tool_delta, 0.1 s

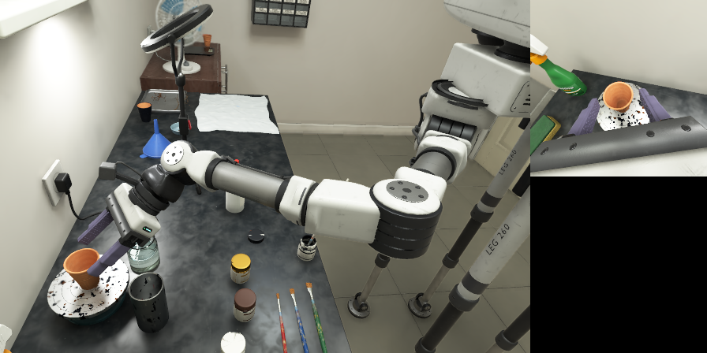R -263 457 372, -66 60 -46, -57 -1 82, 70. Camera 577, 5 58 81, 100 -9 0

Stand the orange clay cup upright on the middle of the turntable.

R520500454500500500503
